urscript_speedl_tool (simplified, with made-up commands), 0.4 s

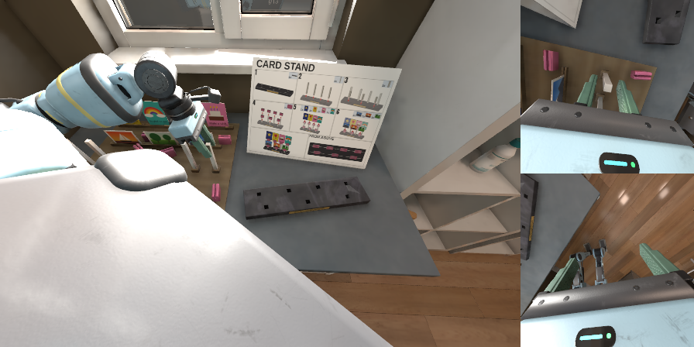R 362 195 -49, 0 100 1, 78 1 -62, 110. L -150 364 357, 26 97 -2, -5 -1 -100, 36. Base. Head 38 54. Camera 481, 0 81 59, 100 0 0

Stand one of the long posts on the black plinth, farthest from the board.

right: speedl(in_tool([0.000, 0.000, 0.000, 0.00, 0.00, 0.00]), a=5)
right: rq_move(0)
left: speedl(in_tool([-0.001, 0.000, 0.013, 0.00, 0.00, 0.00]), a=5)
left: rq_move(171)
set_base([0.000, 0.000, 0.000])
set_head([0.00, 0.00])
